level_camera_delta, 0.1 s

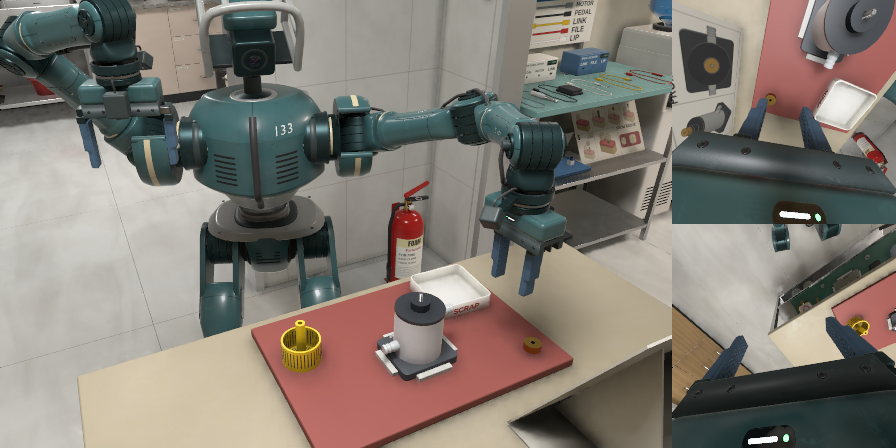R -323 338 827, 0 100 0, 100 0 9, 110. L 258 480 690, 0 100 -1, -50 0 87, 46. Base. Camera 642, 0 49 87, 100 1 0

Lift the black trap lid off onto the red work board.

R500500500 L448494498500544500500 B500500500
